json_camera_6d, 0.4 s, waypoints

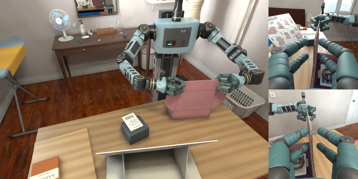R 245 -16 822, 100 8 -2, -7 63 -77, 16, tips 19 -16 130, 19 16 130, -19 15 130, -19 -16 130. L 443 -27 831, -98 19 -10, -20 -61 76, 19, tips 19 17 131, 19 -18 131, -19 -18 131, -19 17 131. Base. Camera 1520, -2 -80 -60
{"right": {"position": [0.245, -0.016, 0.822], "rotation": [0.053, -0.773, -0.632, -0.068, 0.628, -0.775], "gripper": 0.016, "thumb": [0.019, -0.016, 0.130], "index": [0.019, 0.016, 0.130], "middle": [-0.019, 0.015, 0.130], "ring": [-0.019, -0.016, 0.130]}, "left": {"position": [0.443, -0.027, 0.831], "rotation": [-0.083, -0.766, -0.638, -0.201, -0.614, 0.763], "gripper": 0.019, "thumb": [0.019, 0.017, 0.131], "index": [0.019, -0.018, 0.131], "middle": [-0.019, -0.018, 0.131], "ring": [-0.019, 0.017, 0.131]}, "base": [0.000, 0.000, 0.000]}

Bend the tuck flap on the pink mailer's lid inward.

{"right": {"position": [0.253, -0.017, 0.823], "rotation": [0.053, -0.774, -0.631, -0.072, 0.627, -0.776], "gripper": 0.000, "thumb": [0.019, -0.001, 0.125], "index": [0.019, -0.005, 0.121], "middle": [-0.019, -0.005, 0.121], "ring": [-0.019, 0.005, 0.121]}, "left": {"position": [0.438, -0.026, 0.831], "rotation": [-0.083, -0.767, -0.636, -0.203, -0.612, 0.764], "gripper": 0.004, "thumb": [0.019, 0.008, 0.127], "index": [0.019, -0.006, 0.126], "middle": [-0.019, -0.005, 0.126], "ring": [-0.019, 0.004, 0.126]}, "base": [0.000, 0.001, -0.001]}
